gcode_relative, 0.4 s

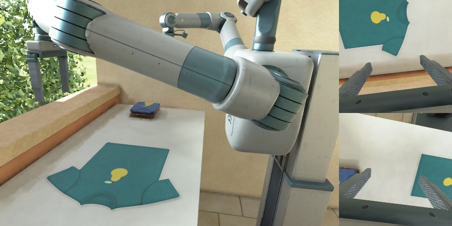R 413 -443 1154, 0 1 -100, 0 100 1, 128. L 717 63 1148, 0 1 -100, 0 100 1, 128. Base. Camera 235 747 1339, 12 -94 -32, -99 -14 3

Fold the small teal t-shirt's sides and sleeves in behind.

T1 G91 G1 X-0.5 Y1.2 Z1.2
T2 G91 G1 X-0.1 Y2.1 Z0.0
M100 (base) -0.9 -45.1 -1.5
